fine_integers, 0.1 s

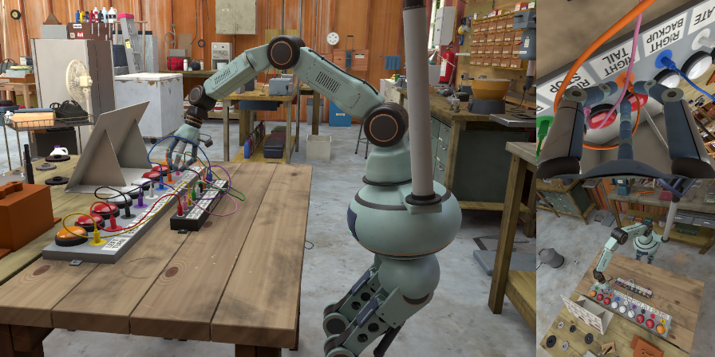R 652 -121 76, 33 27 -91, 72 56 42, 27, tips 0 -22 146, 19 11 147, -19 11 147. Base. Camera 200 1369 464, 9 -96 -27, -100 -9 1
65191,-12074,7558,12728,26105,5870,2728,0,-2179,14634,1881,1067,14662,-1861,1077,14666,0,0,0

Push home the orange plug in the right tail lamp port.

65805,-11722,6259,12726,26102,5871,2935,0,-2270,14632,2014,1111,14665,-1954,1120,14666,6,3,0
